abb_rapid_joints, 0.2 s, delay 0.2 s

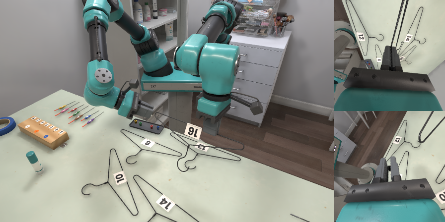R joints 0 46 82 45 68 -114, 654 -112 961, -10 87 -48, 100 7 -7, 10. L joints -18 60 47 -20 74 79, 818 89 1023, 9 -3 -100, 83 -55 9, 2. Camera 1274 3 1409, -81 -6 -58, -6 100 -2
T_ROB_R: MoveAbsJ [-0.2,45.9,81.7,45.2,67.5,-114.3], vmax, fine, tool0;
T_ROB_R: g_MoveTo 10.1;
T_ROB_L: MoveAbsJ [-17.6,60.1,47.3,-20.0,74.4,78.7], vmax, fine, tool0;
T_ROB_L: g_MoveTo 1.5;

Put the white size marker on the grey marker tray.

T_ROB_R: MoveAbsJ [-3.3,36.8,105.1,28.7,38.1,-102.6], vmax, fine, tool0;
T_ROB_R: g_MoveTo 7.5;
T_ROB_L: MoveAbsJ [-14.4,65.6,40.6,-22.7,70.5,105.1], vmax, fine, tool0;
T_ROB_L: g_MoveTo 0.0;
